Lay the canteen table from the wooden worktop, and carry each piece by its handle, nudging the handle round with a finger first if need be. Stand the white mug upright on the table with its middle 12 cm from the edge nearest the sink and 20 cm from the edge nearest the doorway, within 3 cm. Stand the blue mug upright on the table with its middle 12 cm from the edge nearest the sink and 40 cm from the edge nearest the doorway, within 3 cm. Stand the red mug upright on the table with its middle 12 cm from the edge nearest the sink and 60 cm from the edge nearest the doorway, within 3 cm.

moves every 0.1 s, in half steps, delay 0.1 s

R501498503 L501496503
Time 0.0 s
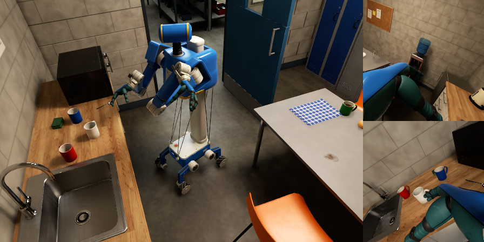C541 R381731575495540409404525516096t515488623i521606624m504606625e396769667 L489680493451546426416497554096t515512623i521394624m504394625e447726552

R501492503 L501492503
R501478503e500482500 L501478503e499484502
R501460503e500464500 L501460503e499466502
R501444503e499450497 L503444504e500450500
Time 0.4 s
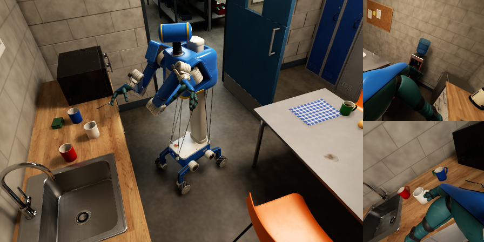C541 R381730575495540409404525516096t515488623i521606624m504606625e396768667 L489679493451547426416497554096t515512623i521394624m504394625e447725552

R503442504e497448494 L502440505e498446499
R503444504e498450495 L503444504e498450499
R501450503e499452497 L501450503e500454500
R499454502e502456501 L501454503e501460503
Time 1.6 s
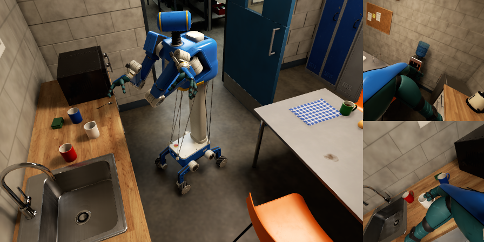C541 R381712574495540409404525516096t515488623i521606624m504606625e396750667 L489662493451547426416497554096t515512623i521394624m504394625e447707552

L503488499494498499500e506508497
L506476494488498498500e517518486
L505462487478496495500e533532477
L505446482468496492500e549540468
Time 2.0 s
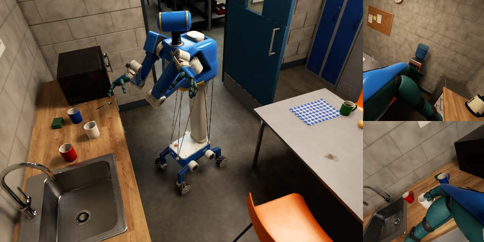C541 R381712575495540409404525516096t515488623i521606624m504606625e396750667 L489659492453543423415501553096t515512623i521394624m504394625e448709551

L497436480461498488500e568554459
L480426482454504484500e583560456
L458424486449512481500e601566457
L428434490450522479500e618566459
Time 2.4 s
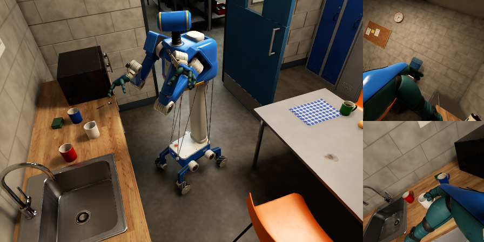C541 R381712575495540409404525516096t515488623i521606624m504606625e396750667 L487646487456526414416522550096t515512623i521394624m504394625e460717543

L397454496453532477500e634564464
L368486503462544473500e646558470
L348528511475556470500e655548480
L340574518489564469500e662534488
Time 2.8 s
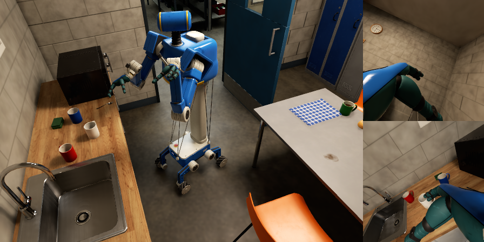C541 R381712574495540409404525516096t515488623i521606624m504606625e396750667 L466639487440511421434550556096t515512623i521394624m504394625e484729536

L341620525507566470500e662520495
L357662532524564472500e656504503
L382690536539560474500e646490509
L416704541550552475500e632480513
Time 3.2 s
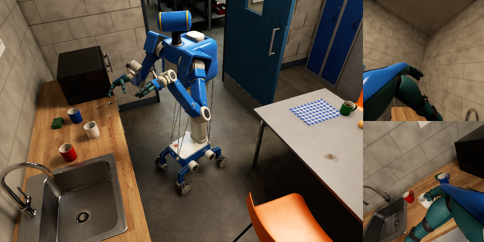C541 R381712574495540409404525516096t515488623i521606624m504606625e396750667 L435665492417529453473554580096t515512623i521394624m504394625e514733534

L448702545556542476500e616470513
L475692546558530477500e600466513
L497666544553522481500e579464514
L508634539547514485500e562466511
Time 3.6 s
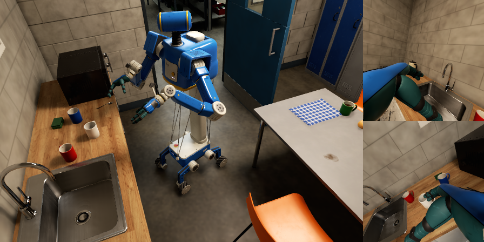C541 R381712574495540409404525516096t515488623i521606624m504606625e396750667 L426700500415550486500527596096t515512623i521394624m504394625e537729537

L512598532536508488500e545472506
L511562522524504490500e526480503
L505528512512502495500e512490500
L502506505e503496499
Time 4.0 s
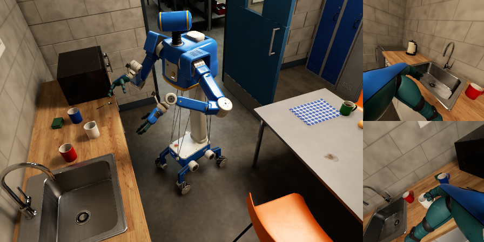C541 R382712575495540409404525516096t515488623i521606624m504606625e396750667 L428722506419558505508502600096t515512623i521394624m504394625e547724539

Le499498497
hold
hold
hold
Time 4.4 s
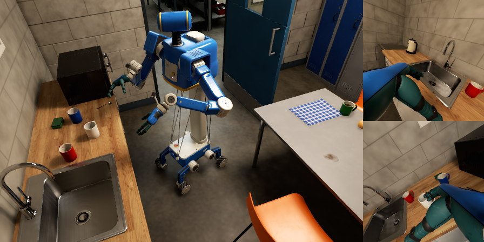C541 R381712574495540409404525516096t515488623i521606624m504606625e396750667 L428724507419559507508500600096t515512623i521394624m504394625e547723538

hold
L500494504
L501492507
hold
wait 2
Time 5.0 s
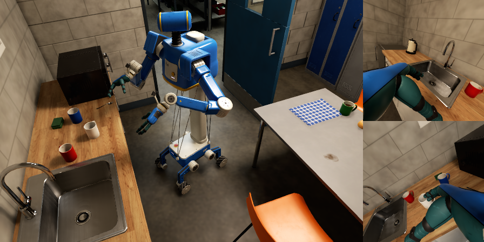C541 R381712574495540409404525516096t515488623i521606624m504606625e396750667 L428723507419559507508500600096t515512623i521394624m504394625e547723538

Rt504502501i500502499
Rt531521502i501510496m500507499
Rt555551491i503526485m500518496
Rt554578471i505533477m500532488
Rt520589454i505528477m500537480
Rt490569460i503518483m500522487
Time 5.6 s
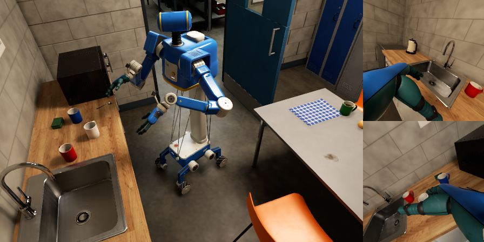C541 R381712574495540409404525516086t559519622i523622617m504619623e396750667 L428723507419559507508500600096t515512623i521394624m504394625e547723538

Ri501508491m500511491
Rt488512493i500500499m500505495
Rt494504499i499484511m501496503
Rt500499501i498462513m501471514
